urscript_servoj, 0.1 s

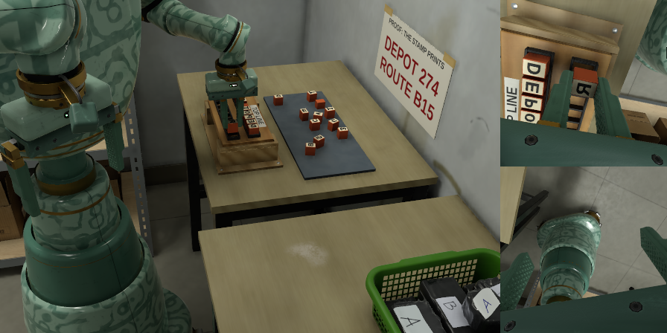R joints 102 46 -99 115 -118 103 -144, 411 -193 355, 0 0 -100, 0 -100 0, 110. L joints -35 22 11 134 63 -117 10, 180 340 105, 2 0 -100, -59 -81 -1, 23. Torso joints 429. Base. Camera 906 -446 760, -52 61 -59, 75 66 2
servoj([1.7848, 0.8094, -1.7236, 2.0052, -2.0520, 1.7984, -2.5189]) # right
rq_move(0) # right
servoj([-0.6030, 0.3867, 0.1969, 2.3308, 1.1059, -2.0421, 0.1815]) # left
rq_move(202) # left
set_torso([0.429])
set_base([0.000, 0.000, 0.0000])

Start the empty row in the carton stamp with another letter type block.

servoj([-0.6049, 0.3752, 0.1775, 2.2884, 1.0371, -1.9660, 0.1285]) # left
rq_move(255) # left
